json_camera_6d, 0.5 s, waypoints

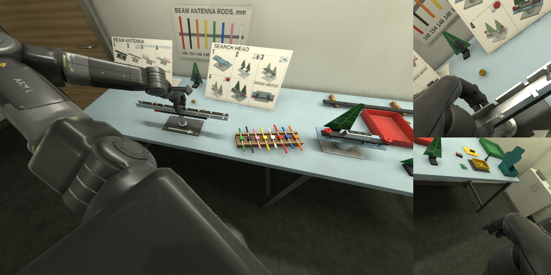R 556 356 70, 2 61 79, 92 -32 22, 96, tips 15 -12 123, 21 106 124, 4 106 125, -13 107 122, -28 104 102. L -125 -136 653, 0 61 79, -23 77 -60, 21, tips 15 -29 124, 24 -64 125, 6 -65 125, -10 -43 56, -22 -42 50. Base. Head 45 50. Camera 543, -2 -62 -79
{"right": {"position": [0.556, 0.356, 0.070], "rotation": [-0.388, -0.724, 0.570, 0.922, -0.321, 0.219], "gripper": 0.096, "thumb": [0.015, -0.012, 0.123], "index": [0.021, 0.106, 0.124], "middle": [0.004, 0.106, 0.125], "ring": [-0.013, 0.107, 0.122], "little": [-0.028, 0.104, 0.102]}, "left": {"position": [-0.125, -0.136, 0.653], "rotation": [0.973, 0.184, -0.140, -0.232, 0.769, -0.595], "gripper": 0.021, "thumb": [0.015, -0.029, 0.124], "index": [0.024, -0.064, 0.125], "middle": [0.006, -0.065, 0.125], "ring": [-0.010, -0.043, 0.056], "little": [-0.022, -0.042, 0.050]}, "base": [0.000, 0.000, 0.000], "head": [0.780, 0.880]}

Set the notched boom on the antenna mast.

{"right": {"position": [0.556, 0.355, 0.071], "rotation": [-0.387, -0.724, 0.571, 0.922, -0.321, 0.219], "gripper": 0.096, "thumb": [0.015, -0.012, 0.123], "index": [0.021, 0.106, 0.124], "middle": [0.004, 0.106, 0.125], "ring": [-0.013, 0.107, 0.122], "little": [-0.028, 0.104, 0.102]}, "left": {"position": [-0.126, -0.151, 0.633], "rotation": [0.973, 0.184, -0.139, -0.231, 0.769, -0.596], "gripper": 0.030, "thumb": [0.015, -0.023, 0.124], "index": [0.024, -0.069, 0.125], "middle": [0.006, -0.070, 0.126], "ring": [-0.010, -0.043, 0.056], "little": [-0.021, -0.041, 0.051]}, "base": [0.000, 0.000, 0.000], "head": [0.780, 0.880]}
